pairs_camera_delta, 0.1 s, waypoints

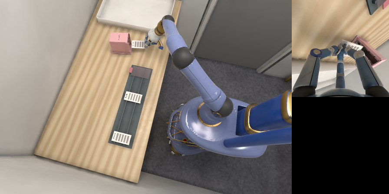R 6 -366 1197, -47 22 86, -88 -18 -44, 4, tips 0 -16 146, 6 4 146, -6 4 147. Base. Camera 1106, -1 -31 -95

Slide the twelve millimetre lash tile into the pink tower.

position x=-25 y=-3 z=+1 rotation rx=-0.1 ry=-0.5 rz=-0.1 grip=-4 thumb thumb_x=+0 thumb_y=+6 thumb_z=-2 index index_x=-7 index_y=-4 index_z=-4 middle middle_x=+7 middle_y=-4 middle_z=-4 | base forward=+0 left=+0 turn_left=+0.0
